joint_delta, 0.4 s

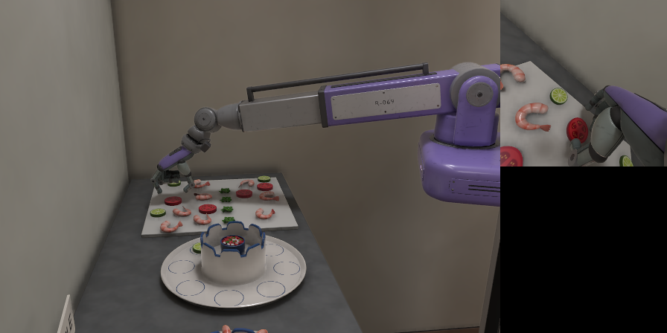R joints -3 81 194 17 -47 -29, 811 101 50, 0 1 -100, 91 41 0, 35, tips 15 11 112, 15 85 113, 7 36 87, -8 32 78, -18 32 70. Torso joints 703. Base. Camera 244 1231 532, 27 -91 -31, -96 -28 -1

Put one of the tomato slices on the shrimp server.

R508498506504502490499t500500499i500500499m500500500r500500500l501499500 B500500500
